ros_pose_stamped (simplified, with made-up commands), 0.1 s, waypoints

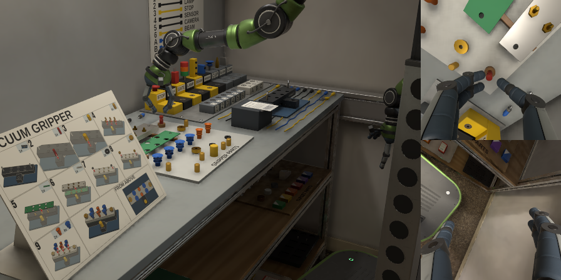R 147 -235 721, 44 -24 -87, 64 -60 49, 126, tips 0 -75 146, 12 74 147, -12 74 147. L 635 468 939, -2 -2 -100, 62 79 -3, 20, tips 0 19 146, 12 -18 146, -12 -18 146. Base. Camera -642 1526 1440, 65 -67 -35, -71 -70 1
right_pose: {position: {x: 0.1471, y: -0.2352, z: 0.7209}, orientation: {x: 0.880, y: 0.399, z: 0.155, w: 0.208}}
right_gripper: {position: 0.1261}
right_thumb: {thumb_x: 0.0000, thumb_y: -0.0749, thumb_z: 0.1456}
right_index: {index_x: 0.0115, index_y: 0.0737, index_z: 0.1467}
right_middle: {middle_x: -0.0115, middle_y: 0.0737, middle_z: 0.1467}
left_pose: {position: {x: 0.6350, y: 0.4679, z: 0.9389}, orientation: {x: -0.326, y: -0.945, z: 0.014, w: 0.004}}
left_gripper: {position: 0.0203}
left_thumb: {thumb_x: 0.0000, thumb_y: 0.0192, thumb_z: 0.1458}
left_index: {index_x: 0.0115, index_y: -0.0182, index_z: 0.1464}
left_middle: {middle_x: -0.0115, middle_y: -0.0182, middle_z: 0.1464}
base: {forward: 0.0000, left: 0.0000, turn_left: 0.000}

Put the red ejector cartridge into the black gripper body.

right_pose: {position: {x: 0.1480, y: -0.2344, z: 0.7210}, orientation: {x: 0.879, y: 0.399, z: 0.156, w: 0.208}}
right_thumb: {thumb_x: 0.0000, thumb_y: -0.0748, thumb_z: 0.1456}
right_index: {index_x: 0.0115, index_y: 0.0736, index_z: 0.1468}
right_middle: {middle_x: -0.0115, middle_y: 0.0736, middle_z: 0.1468}
left_pose: {position: {x: 0.6379, y: 0.4652, z: 0.9210}, orientation: {x: -0.321, y: -0.947, z: 0.018, w: 0.002}}
left_gripper: {position: 0.0208}
left_thumb: {thumb_x: 0.0000, thumb_y: 0.0195, thumb_z: 0.1459}
left_index: {index_x: 0.0115, index_y: -0.0186, index_z: 0.1465}
left_middle: {middle_x: -0.0115, middle_y: -0.0185, middle_z: 0.1465}
base: {forward: -0.0002, left: -0.0002, turn_left: 0.000}
